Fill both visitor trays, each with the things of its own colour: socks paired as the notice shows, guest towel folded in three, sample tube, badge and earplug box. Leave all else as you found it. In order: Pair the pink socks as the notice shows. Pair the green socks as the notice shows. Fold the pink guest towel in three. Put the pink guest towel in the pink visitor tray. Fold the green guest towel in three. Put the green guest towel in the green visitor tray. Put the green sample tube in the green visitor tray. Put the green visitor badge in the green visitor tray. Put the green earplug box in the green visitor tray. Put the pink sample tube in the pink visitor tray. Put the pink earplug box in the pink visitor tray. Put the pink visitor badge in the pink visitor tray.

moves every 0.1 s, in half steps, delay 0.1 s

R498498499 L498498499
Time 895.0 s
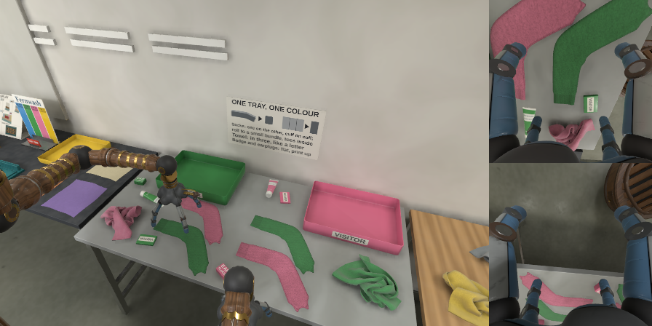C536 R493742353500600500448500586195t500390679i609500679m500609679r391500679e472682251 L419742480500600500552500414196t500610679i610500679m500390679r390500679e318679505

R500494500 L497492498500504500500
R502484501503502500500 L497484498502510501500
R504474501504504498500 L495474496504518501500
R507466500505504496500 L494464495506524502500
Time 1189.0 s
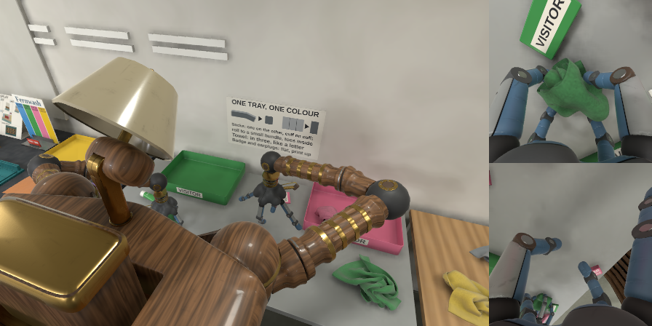C536 R522726463500600500442500419052t500464679i644500660m500536679r356500659e594635389 L403771488500600500406500535070t500543679i546500679m500454679r454500679e309662463

Lt500496499i494500499m500506499r506500499
Lt500493497i491500496m500509496r508500497
Lt500485493i478500490m500522490r521500491
Lt500480491i472500486m500528486r527500487
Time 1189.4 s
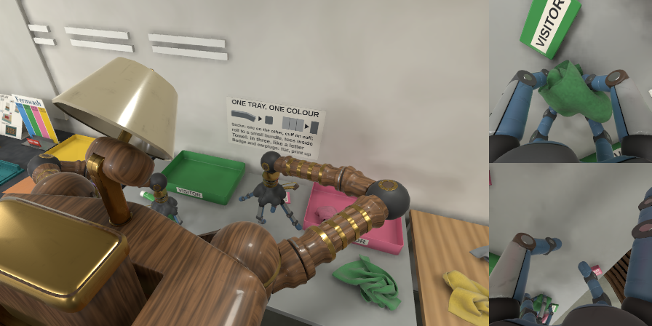C536 R522726463500600500442500419052t500464679i644500660m500536679r356500659e594635389 L403771488500600500406500535053t500536678i537500679m500463679r463500678e309662463

Lt500487495i482500492m500519492r518500492
Lt500497500i495500499m500505499r505500499
Lt500502502i503500504m500498503r497500503
Lt500502502i505500504m500496503r496500503
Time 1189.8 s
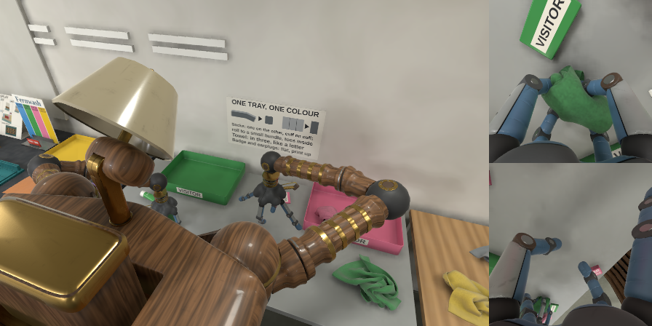C536 R522726463500600500442500419052t500464679i644500660m500536679r356500659e594635389 L403771488500600500406500535024t500523674i520500672m500480672r479500672e309662463

Lt500502502i505500503m500495503r495500503
Lt500502502i505500503m500495503r495500503
Lt500502502i504500503m500495503r495500503
Li504500502
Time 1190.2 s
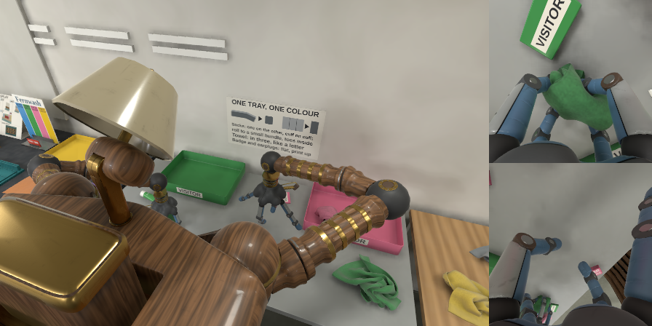C536 R522726463500600500442500419052t500464679i644500660m500536679r356500659e594635389 L403771488500600500406500535033t500527677i526500676m500474676r473500676e309662463

hold
Li502500501
Lm500499501r499500501
Li501500501r498500501
Lt500501501m500499501
hold
hold
Lt500499500
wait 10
L501490498e505490506
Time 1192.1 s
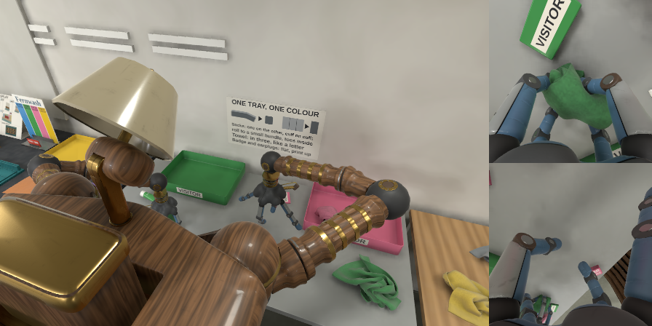C536 R522726463500600500442500419052t500464679i644500660m500536679r356500659e594635389 L403771488500600500406500535038t500528679i529500678m500471679r469500678e309662463

L501482498
L502472501
L503464502
L503458502
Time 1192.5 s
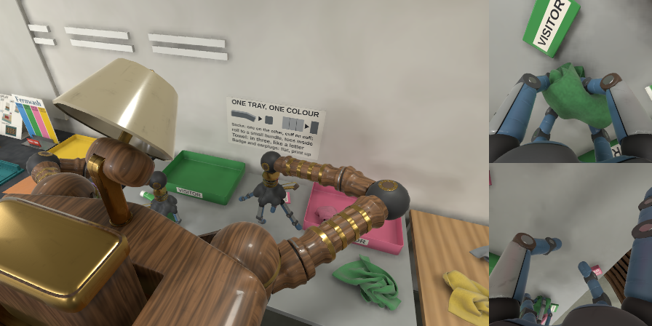C536 R522726463500600500442500419052t500464679i644500660m500536679r356500659e594635389 L403768488500600500406500535038t500528679i529500678m500471679r469500678e309659464

L505456504
L506458509
L511458513
Re498502503 L511460515e515474513
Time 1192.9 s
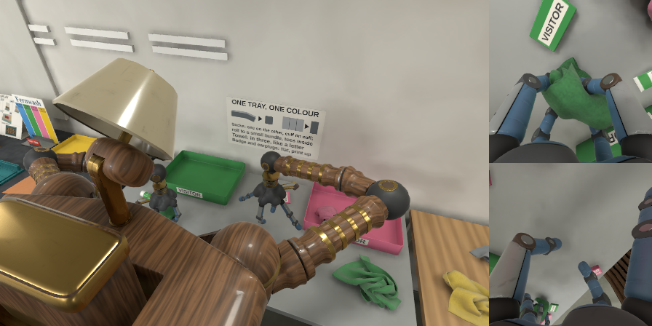C536 R522726463500600500442500419052t500464679i644500660m500536679r356500659e594635389 L404758490500600500406500535038t500528679i529500678m500471679r469500678e309654464

L512464521
L514464522
L514464522
L512470518
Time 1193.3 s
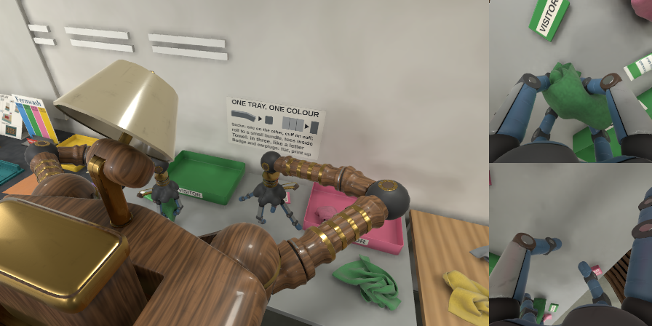C536 R522726463500600500442500419052t500464679i644500660m500536679r356500659e594635389 L407750495500600500406500535038t500528679i529500678m500471679r469500678e311649466

L511476515
L507480510
L505484506
L502492504
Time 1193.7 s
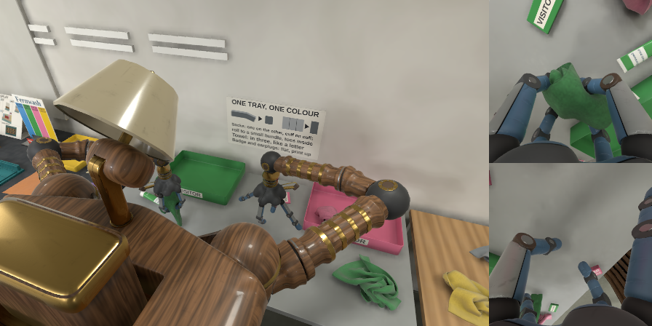C536 R522726463500600500442500419052t500464679i644500660m500536679r356500659e594635389 L409745498500600500406500535038t500528679i529500678m500471679r469500678e313646467

hold
hold
hold
hold
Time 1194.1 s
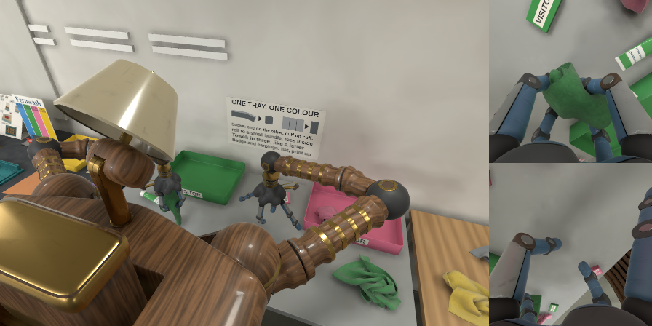C536 R522726463500600500442500419052t500464679i644500660m500536679r356500659e594635389 L409744499500600500406500535038t500528679i529500678m500471679r469500678e313646468

hold
hold
hold
hold
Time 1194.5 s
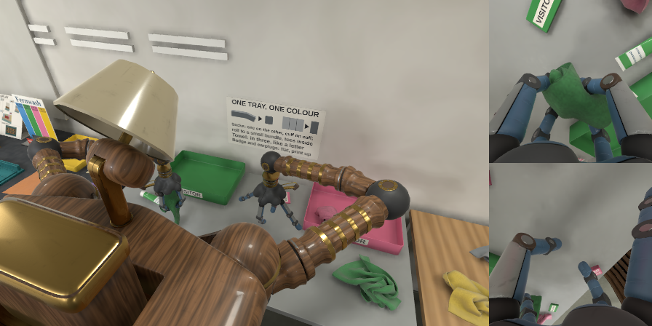C536 R522726463500600500442500419052t500464679i644500660m500536679r356500659e594635389 L409744499500600500406500535038t500528679i529500678m500471679r469500678e313646468

hold
hold
hold
hold
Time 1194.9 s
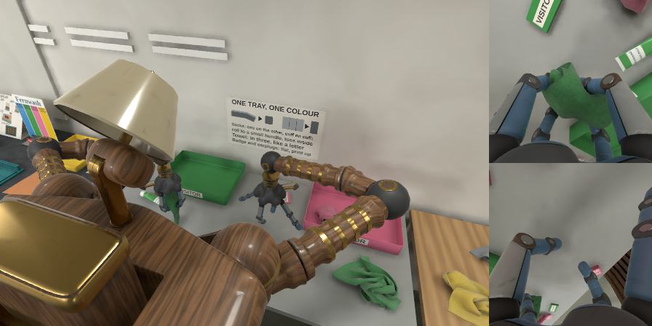C536 R522726463500600500442500419052t500464679i644500660m500536679r356500659e594635389 L409744499500600500406500535038t500528679i529500678m500471679r469500678e313646468

hold
hold
hold
hold
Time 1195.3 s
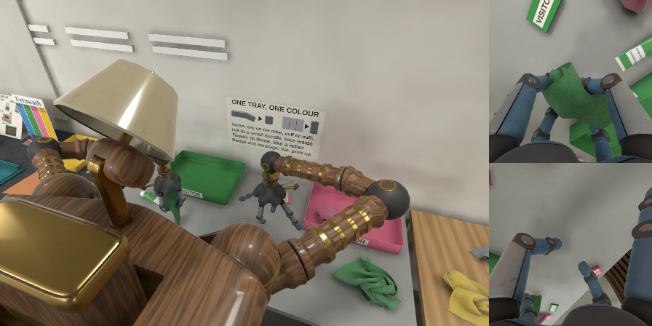C536 R522726463500600500442500419052t500464679i644500660m500536679r356500659e594635389 L409744499500600500406500535038t500528679i529500678m500471679r469500678e313646468

hold
hold
hold
hold
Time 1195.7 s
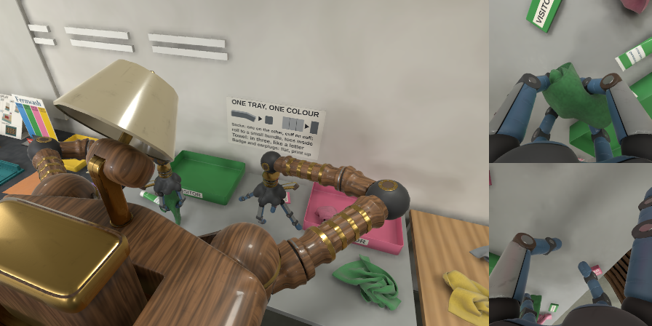C536 R522726463500600500442500419052t500464679i644500660m500536679r356500659e594635389 L409744499500600500406500535038t500528679i529500678m500471679r469500678e313646468

hold
L502486504
L504476515
L505464524e511480508
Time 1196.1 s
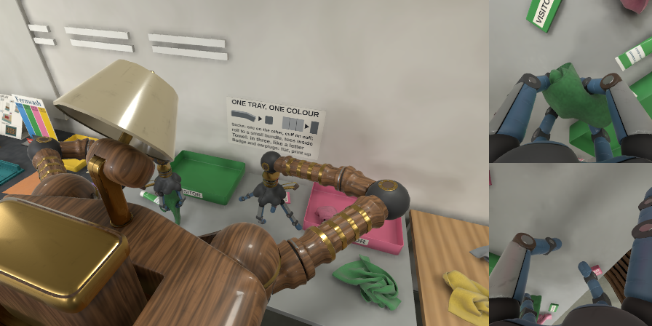C536 R522726463500600500442500419052t500464679i644500660m500536679r356500659e594635389 L409743500500600500406500535038t500528679i529500678m500471679r469500678e313646468

L506456529e519474511
L509452536e521474512
L510452541
L510456547
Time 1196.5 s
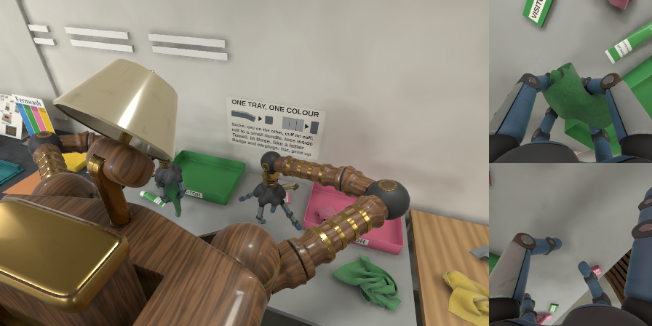C536 R522727463500600500442500419052t500464679i644500660m500536679r356500659e594635389 L411734507500600500406500535038t500528679i529500678m500471679r469500678e316640469

L511464553
L515476558
L518486560e542498528
L518492560
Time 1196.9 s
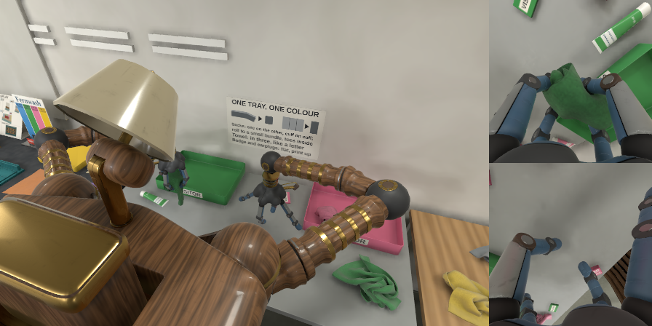C536 R522726463500600500442500419052t500464679i644500660m500536679r356500659e594635389 L413727519500600499406500535038t500528679i529500678m500471679r469500678e321638473

L517494562
L517496562
L517498562e547508527
L517498562
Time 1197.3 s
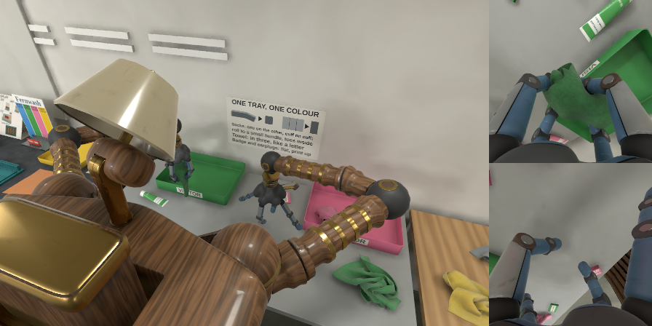C536 R522726463500600500442500419052t500464679i644500660m500536679r356500659e594635389 L417726533500600499406500535038t500528679i529500678m500471679r469500678e330640478

L517496562
L517496562
L517498562e552512523
L517498562e560506523
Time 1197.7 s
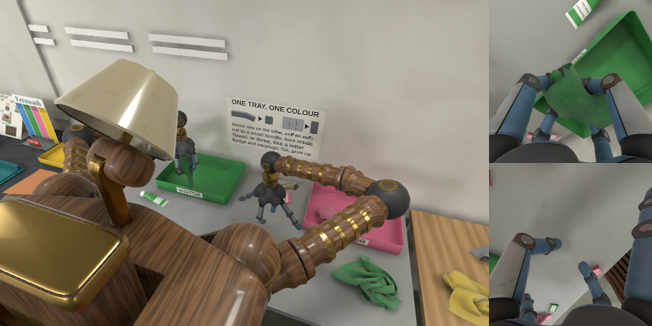C536 R522726463500600500442500419052t500464679i644500660m500536679r356500659e594635389 L421726548500600499406500535038t500528679i529500678m500471679r469500678e340642483

L518500560
L517514555
L514528549
L508548530
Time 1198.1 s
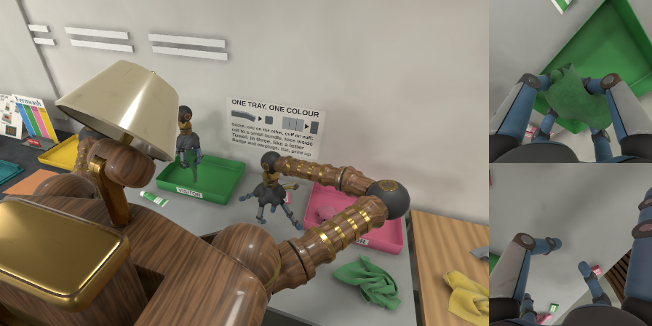C536 R522726463500600500442500419052t500464679i644500660m500536679r356500659e594635389 L425727561500600499407500536038t500528679i529500678m500471679r469500678e352645488

L504558515e527532507
L501556506
L500546500
L500536497
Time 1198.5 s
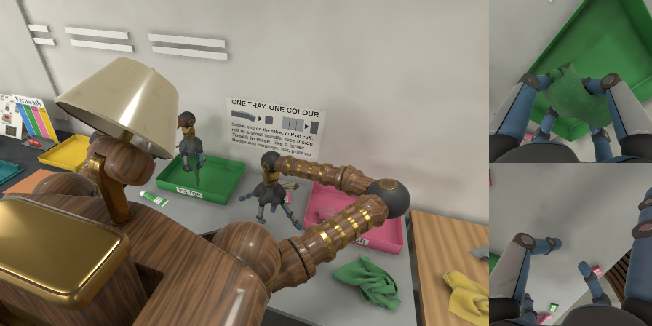C536 R522726463500600500442500419052t500464679i644500660m500536679r356500659e594634389 L427739567500600499407500535038t500528679i529500678m500471679r469500678e358651489

L500524500
L500512497
hold
L500496497
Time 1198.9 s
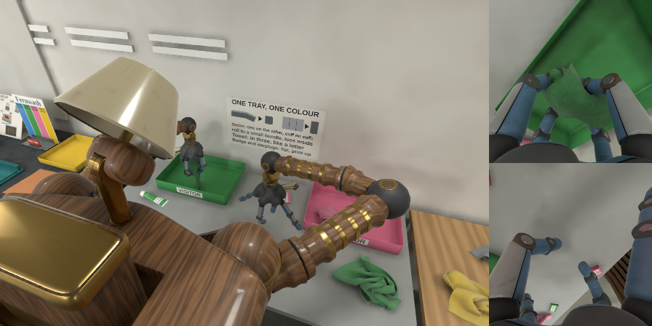C536 R522727463500600500442500419052t500464679i644500660m500536679r356500659e594634389 L427745567500600500406500535038t500528679i529500678m500471679r469500678e358655489

hold
hold
hold
hold
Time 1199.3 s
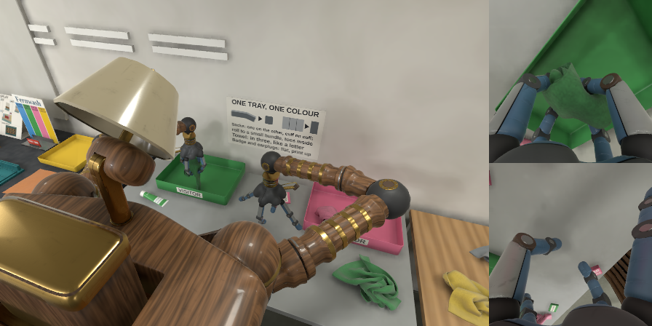C536 R522726463500600500442500419052t500464679i644500660m500536679r356500659e594634389 L427745567500600500406500535038t500528679i529500678m500471679r469500678e358655489

hold
hold
hold
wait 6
L505502496
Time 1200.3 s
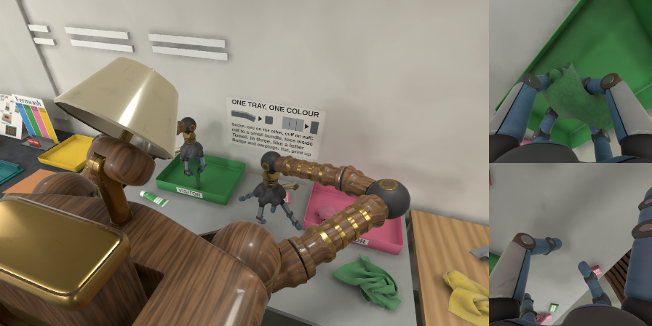C536 R522726463500600500442500419052t500464679i644500660m500536679r356500659e594634389 L427745567500600500406500535038t500528679i529500678m500471679r469500678e358655489

L509506494500500497500
L513510492
L516514492497500498500
L521516491497500498500
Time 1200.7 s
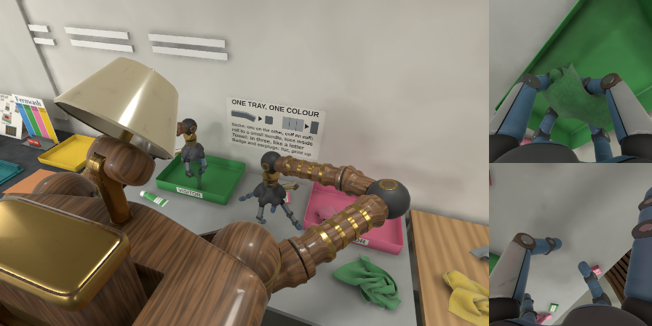C536 R522726463500600500442500419052t500464679i644500660m500536679r356500659e594634389 L429747566501600499406501535038t500528679i529500678m500471679r469500678e359657489

L523516489498500496500
L523516489498500496500e522516504
L523516489498500496500e525514503
L523514489498500496500e525516503
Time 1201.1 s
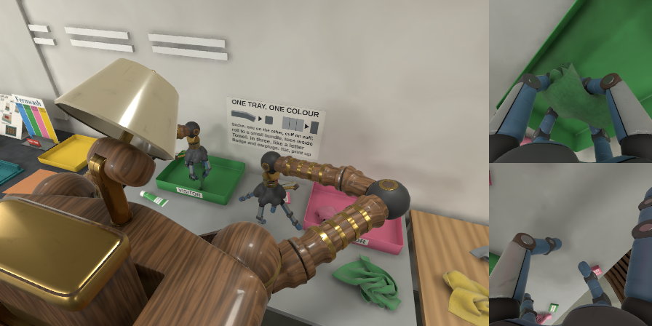C536 R522727463500600500442500419052t500464679i644500660m500536679r356500659e594635389 L434752564504600497407505535038t500528679i529500678m500471679r469500678e362660490

L523514489496500495500e523518502
L523518489496500495500
L521514491497498493500
L521514491497498493500
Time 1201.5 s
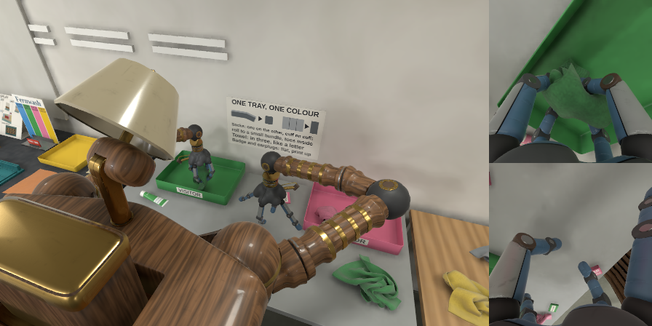C536 R522727463500600500442500419052t500464679i644500660m500536679r356500659e594635389 L440755562507600494407509535038t500528679i529500678m500471679r469500678e365663490

L523516489497500493500
L524514488497500493500
L523514489497500493500
L523516489496500492500
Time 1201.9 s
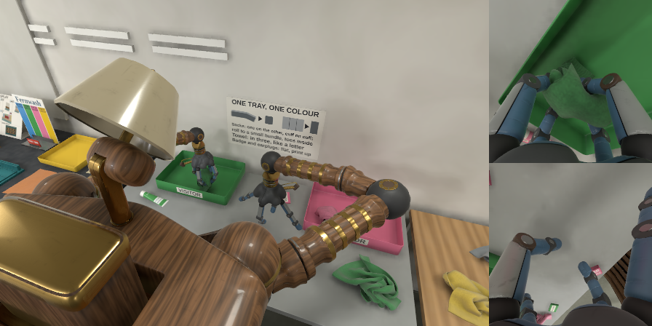C536 R522726463500600500442500419052t500464679i644500660m500536679r356500659e594635389 L445759560512599492407515534038t500528679i529500678m500471679r469500678e366667490

L523516489496500492500
L521516491494500491500
L520516490494500488500
L516516492495500489500e517520497
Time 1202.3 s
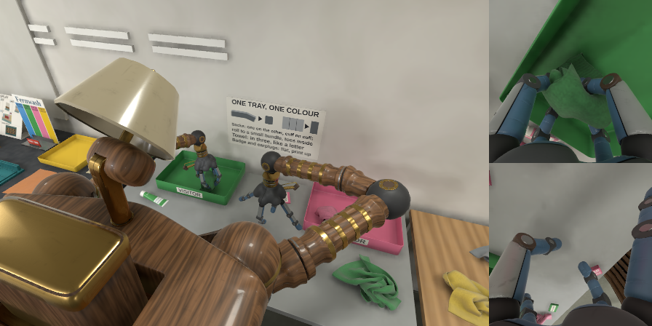C536 R522726463500600500442500419052t500464679i644500660m500536679r356500659e594635389 L450763558519597487408522533038t500528679i529500678m500471679r469500678e369672490

L512512494497500490500
L510508493497500490500
L507506493497500493500
hold
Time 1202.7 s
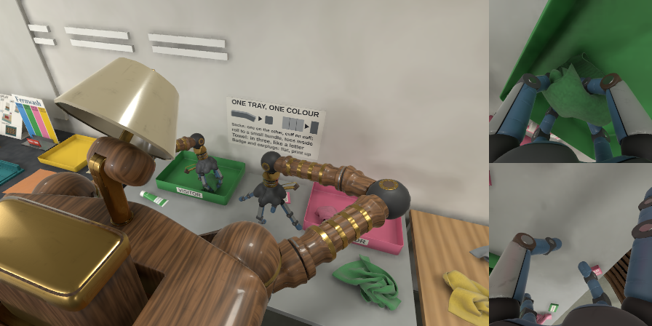C536 R522726463500600500442500419052t500464679i644500660m500536679r356500659e594634389 L453766557526595484410530533038t500528679i529500678m500471679r469500678e370675489

hold
L500498497
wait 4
L497498498
hold
hold
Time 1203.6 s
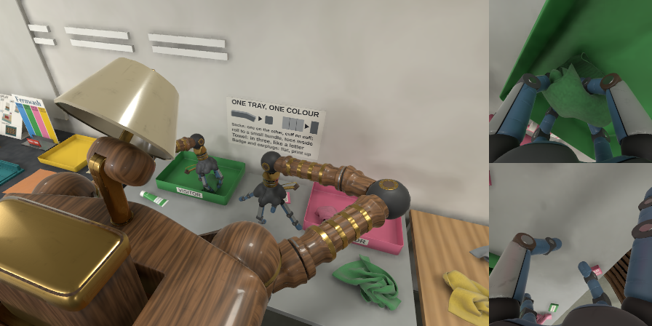C536 R522726463500600500442500419052t500464679i644500660m500536679r356500659e594634389 L453766557526595484410530533038t500528679i529500678m500471679r469500678e370676489

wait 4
L500496497t500503500i502500500m500498500r498500500
Lt500513501i513500501m500487501r488500501
L498496499t500525501i524500501m500476501r477500501
L497496498500500503500t500526499i526500500m500474500r476500500
Lt500518499
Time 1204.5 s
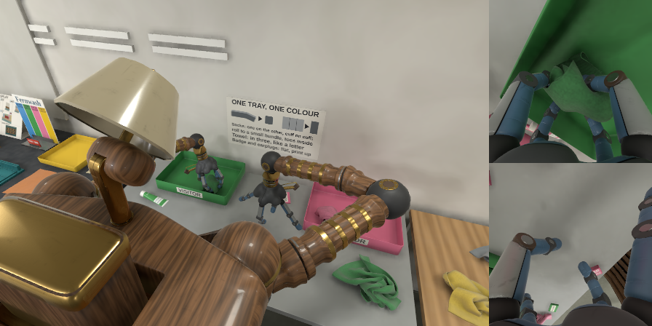C536 R522726463500600500442500419052t500464679i644500660m500536679r356500659e594634389 L453766557526595484410530533060t500540680i539500679m500461679r460500679e370676489

L500496497
L498494499t500502500
L498494499502500501500
hold
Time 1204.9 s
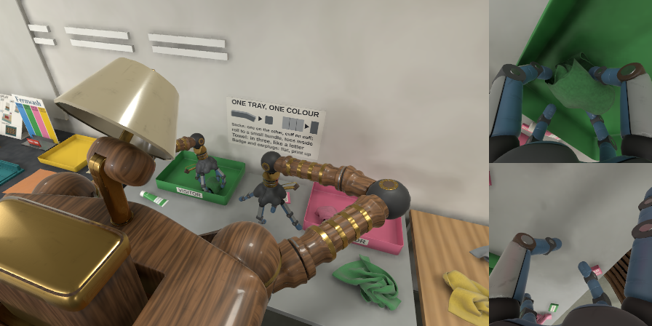C536 R522726463500600500442500419052t500464679i644500660m500536679r356500659e594634389 L453766557525596484410529533096t500558679i558500678m500443679r443500679e370675489

hold
L497496498
L497496498500500503500
L498496499
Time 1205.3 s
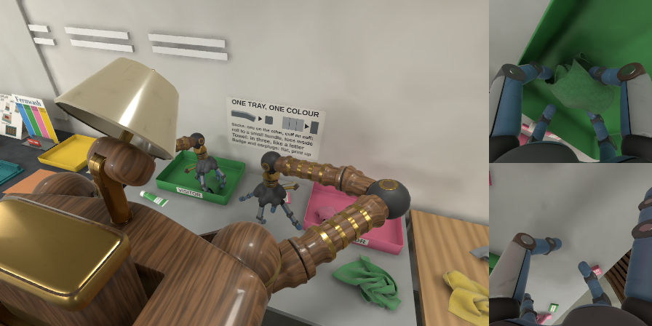C536 R522726463500600500442500419052t500464679i644500660m500536679r356500659e594634389 L453765557524596485410528533096t500558679i558500678m500442679r443500679e370675489

L498496499
L498496499
L498496499502502501500
L500496497
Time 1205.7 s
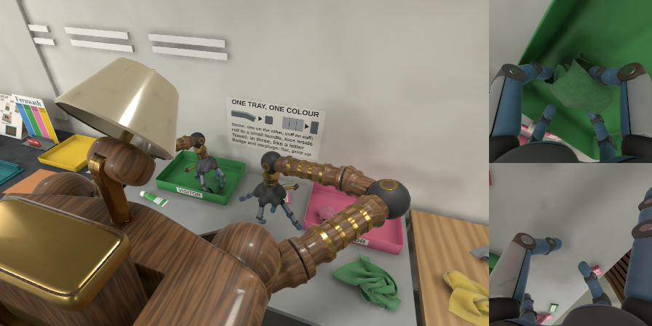C536 R522726463500600500442500419052t500464679i644500660m500536679r356500659e594634389 L452765557523596485410527533096t500558679i558500678m500442679r443500679e370675489

L500496497
L498496499
L498496499500500503500
hold
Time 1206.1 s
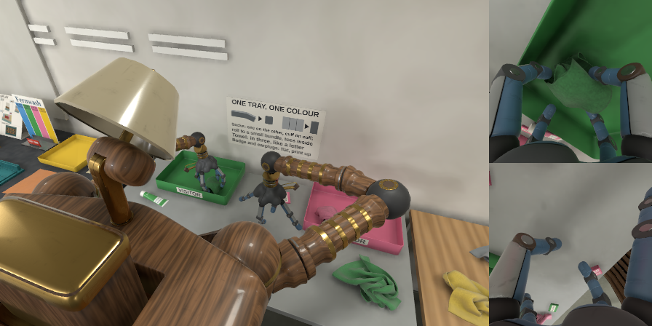C536 R522726463500600500442500419052t500464679i644500660m500536679r356500659e594634389 L452764558522596485410526534096t500558679i558500678m500442679r443500679e370674489

hold
L498498496
hold
hold
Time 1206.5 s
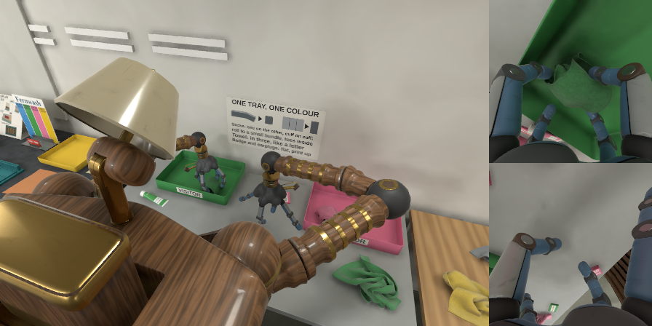C536 R522726463500600500442500419052t500464679i644500660m500536679r356500659e594634389 L452764557521597485409525534096t500558679i558500678m500442679r443500679e371674489

hold
hold
L498488499
L494478501502498501500
L492468501503498502500
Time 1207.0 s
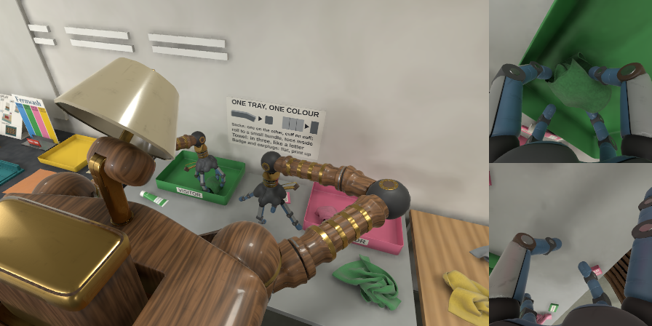C536 R522727463500600500442500419052t500464679i644500660m500536679r356500659e594634389 L452763558521597485409525534096t500558679i558500678m500442679r443500679e370673489

L490460500504500505500e504474505
L489454502504500508500e507462507
L487452501506500509500
L487452501507500510500
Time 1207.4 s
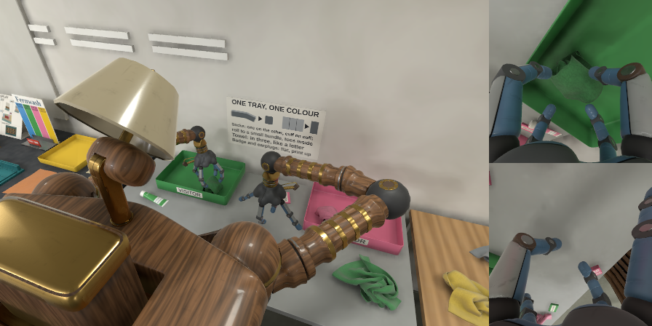C536 R522727463500600500442500419052t500464679i644500660m500536679r356500659e594635389 L450755559517598489408520534096t500558679i558500678m500442679r443500679e368667490

L488450499507500510500
L491450496508500513500
L491452496508500513500
L492458497506500512500e515466503
